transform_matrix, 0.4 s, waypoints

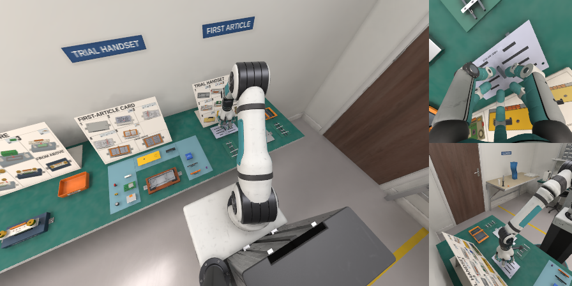R 607 -200 51, 0 0 -100, 100 2 0, 38, tips 0 -27 147, 26 -8 147, 16 21 146, -16 22 147, -26 -8 147. Base. Camera 9 156 816, 52 -24 -82, -41 -91 0
matrix: -0.025 1.000 0.001 0.607 1.000 0.025 0.000 -0.200 0.000 0.001 -1.000 0.051; gripper: 0.038; thumb: 0.000 -0.027 0.147; index: 0.026 -0.008 0.147; middle: 0.016 0.021 0.146; ring: -0.016 0.022 0.147; little: -0.026 -0.008 0.147
base: 0.000 0.000 0.000

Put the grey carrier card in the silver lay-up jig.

matrix: -0.054 0.999 -0.001 0.609 0.999 0.054 0.000 -0.194 0.000 -0.001 -1.000 0.028; thumb: 0.000 -0.027 0.146; index: 0.025 -0.009 0.146; middle: 0.016 0.022 0.146; ring: -0.016 0.022 0.146; little: -0.025 -0.009 0.146
